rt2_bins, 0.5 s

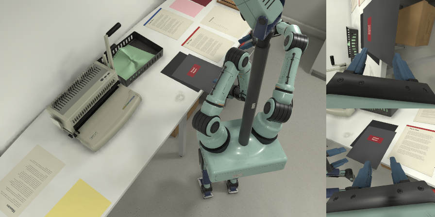R 463 -174 177, 14 81 -58, 99 -17 0, 44. L 293 4 48, 74 47 -48, -41 -25 -88, 61. Camera -841 471 1585, 56 -7 -83, -18 -98 -4

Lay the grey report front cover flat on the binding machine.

0 128 126 131 129 129 127 124 125 126 111 130 124 127 90
